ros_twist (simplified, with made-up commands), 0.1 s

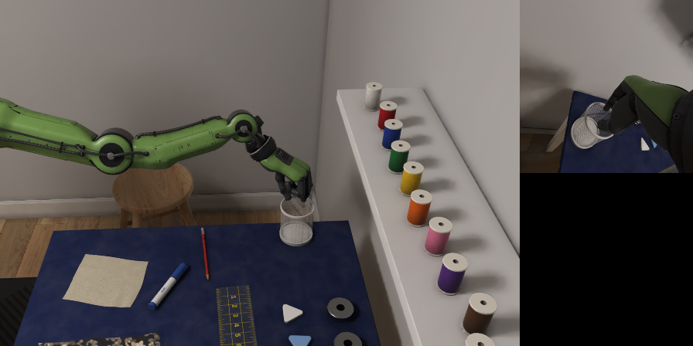R 570 -697 121, 5 -11 -99, 38 -92 12, 11, tips 15 28 125, 15 65 126, 6 43 75, -10 40 66. Camera -244 -1318 980, 59 53 -61, 67 -74 0

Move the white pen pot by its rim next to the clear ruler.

twist: {linear: {x: -0.030, y: 0.062, z: 0.000}, angular: {x: 0.01, y: 0.00, z: -0.18}}
gripper: {position: 0.012}
thumb: {thumb_x: 0.000, thumb_y: 0.000, thumb_z: 0.000}
index: {index_x: 0.000, index_y: 0.000, index_z: 0.000}
middle: {middle_x: 0.000, middle_y: 0.000, middle_z: 0.000}
ring: {ring_x: 0.000, ring_y: 0.000, ring_z: 0.000}
